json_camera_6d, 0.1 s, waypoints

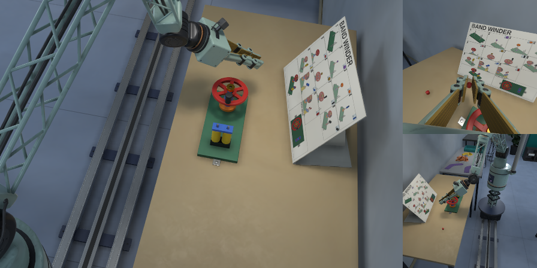R 175 -242 1651, 75 18 64, 27 80 -54, 14. Base. Camera 1331, 7 -59 -80
{"arm": {"position": [0.175, -0.242, 1.651], "rotation": [0.603, -0.580, -0.547, 0.273, 0.795, -0.542], "gripper": 0.014}, "base": [0.000, 0.000, 0.000]}

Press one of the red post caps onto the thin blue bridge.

{"arm": {"position": [0.138, -0.174, 1.582], "rotation": [0.614, -0.571, -0.545, 0.240, 0.793, -0.559], "gripper": 0.001}, "base": [0.000, 0.000, 0.000]}
